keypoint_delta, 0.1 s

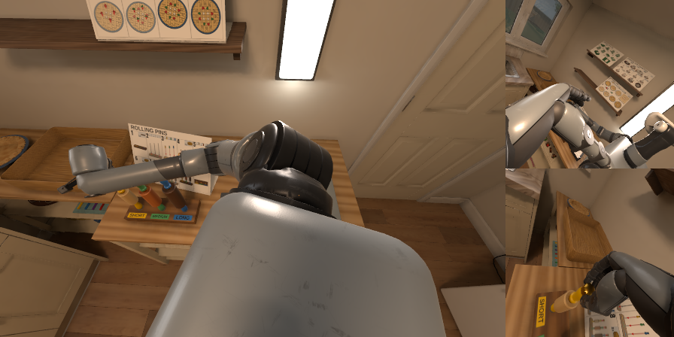R -521 568 355, 0 100 0, -77 0 64, 19, tips 16 28 123, 25 64 124, 6 63 124, -14 43 56. L -206 0 -314, 55 24 80, 82 1 -57, 96, tips 17 13 122, 29 -106 123, 6 -107 125, -18 -107 121. Base. Head -71 54. Camera 835, 0 81 59, 100 0 0

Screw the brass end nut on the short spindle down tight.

R500500500485500508514500492t506534485i499482493m500484492r500500500 L500500500t500500500 B500500500 E501500
